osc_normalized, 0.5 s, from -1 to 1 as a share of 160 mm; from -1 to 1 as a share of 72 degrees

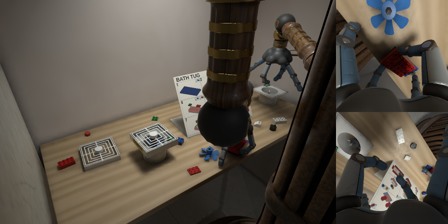R 390 -441 969, 0 0 -100, 0 100 0, 42, tips 0 -31 163, 146 0 157, 0 31 163, -146 0 157. L 277 -81 783, 0 -1 -100, 94 33 0, 56, tips 0 37 171, 116 0 177, 1 -38 171, -122 0 175. Base. Camera -222 566 1432, 73 -46 -51, -54 -84 -2

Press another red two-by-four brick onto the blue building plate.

[0.000, 0.000, 0.000, 0.000, 0.000, 0.000, 0.57, 0.000, 0.000, 0.000, 0.000, 0.000, 0.000, 0.000, 0.000, 0.000, 0.000, 0.000, 0.000, -0.006, 0.001, -0.042, 0.000, 0.000, 0.000, 0.58, 0.000, 0.000, 0.000, 0.000, 0.000, 0.000, -0.005, 0.000, 0.006, 0.010, 0.000, -0.001, 0.000, 0.000, 0.000]
